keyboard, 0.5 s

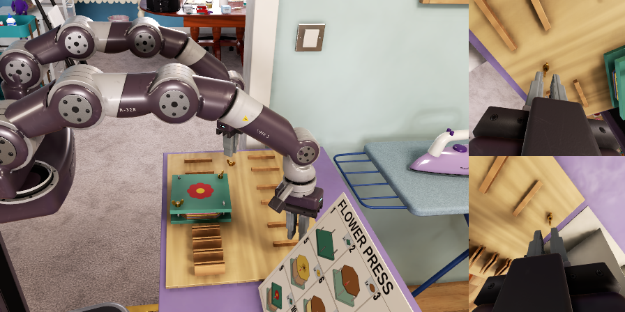R 167 639 678, 8 99 -7, 88 -10 -46, 16. L 12 675 1085, 0 100 -1, -52 0 -85, 16. Base. Camera 739, 2 54 84, 100 -4 0

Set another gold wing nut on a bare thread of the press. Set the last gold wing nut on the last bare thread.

R> d13 f29 s6 i1 e12 l1
